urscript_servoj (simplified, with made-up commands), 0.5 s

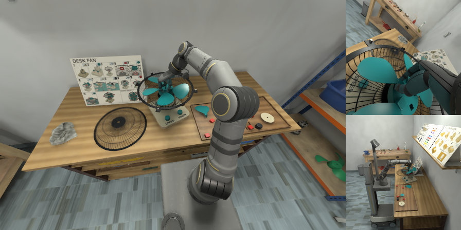R joints 24 25 36 76 21 76 -77, 492 117 195, -5 -2 -100, 14 99 -2, 4, tips 14 28 104, 14 51 105, 6 38 53. Torso joints 492. Base. Head -9 53. Camera 13 148 607, 60 -9 -79, -15 -99 0
servoj([0.4202, 0.4376, 0.6227, 1.3311, 0.3707, 1.3233, -1.3443])
rq_move(243)
set_thumb([0.014, 0.028, 0.104])
set_index([0.014, 0.051, 0.105])
set_middle([0.006, 0.038, 0.053])
set_torso([0.492])
set_base([0.000, 0.000, 0.0000])
set_head([-0.1485, 0.9188])

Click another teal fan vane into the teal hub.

servoj([0.4204, 0.4405, 0.6217, 1.3326, 0.3694, 1.3198, -1.3472])
rq_move(236)
set_thumb([0.014, 0.026, 0.104])
set_index([0.014, 0.053, 0.105])
set_middle([0.006, 0.038, 0.052])
